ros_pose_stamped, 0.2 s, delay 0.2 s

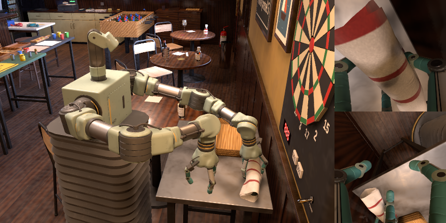R 528 -154 149, 0 0 -100, -61 79 0, 80, tips 0 -48 147, 42 24 147, -42 24 147. L 694 149 23, 21 3 -98, 97 10 21, 73, tips 0 36 147, 37 -32 146, -34 -34 146. Base. Camera 703 -1064 876, -30 85 -43, 95 32 -1
right_pose: {position: {x: 0.5282, y: -0.1537, z: 0.1490}, orientation: {x: -0.320, y: 0.947, z: 0.001, w: 0.000}}
right_gripper: {position: 0.0803}
right_thumb: {thumb_x: 0.0000, thumb_y: -0.0480, thumb_z: 0.1465}
right_index: {index_x: 0.0418, index_y: 0.0240, index_z: 0.1468}
right_middle: {middle_x: -0.0418, middle_y: 0.0240, middle_z: 0.1468}
left_pose: {position: {x: 0.6939, y: 0.1489, z: 0.0234}, orientation: {x: 0.666, y: 0.739, z: 0.080, w: 0.068}}
left_gripper: {position: 0.0725}
left_thumb: {thumb_x: 0.0000, thumb_y: 0.0362, thumb_z: 0.1467}
left_index: {index_x: 0.0372, index_y: -0.0320, index_z: 0.1462}
left_middle: {middle_x: -0.0336, middle_y: -0.0336, middle_z: 0.1458}
base: {forward: 0.0000, left: 0.0000, turn_left: 0.000}

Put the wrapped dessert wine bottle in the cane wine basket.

right_pose: {position: {x: 0.5279, y: -0.1540, z: 0.1492}, orientation: {x: -0.320, y: 0.947, z: 0.000, w: 0.000}}
right_gripper: {position: 0.0806}
right_thumb: {thumb_x: 0.0000, thumb_y: -0.0481, thumb_z: 0.1465}
right_index: {index_x: 0.0412, index_y: 0.0237, index_z: 0.1469}
right_middle: {middle_x: -0.0421, middle_y: 0.0243, middle_z: 0.1468}
left_pose: {position: {x: 0.6937, y: 0.1487, z: 0.0256}, orientation: {x: 0.666, y: 0.739, z: 0.079, w: 0.069}}
left_gripper: {position: 0.0573}
left_thumb: {thumb_x: 0.0000, thumb_y: 0.0093, thumb_z: 0.1365}
left_index: {index_x: 0.0387, index_y: -0.0219, index_z: 0.1463}
left_middle: {middle_x: -0.0250, middle_y: -0.0149, middle_z: 0.1435}
base: {forward: -0.0001, left: 0.0000, turn_left: 0.000}
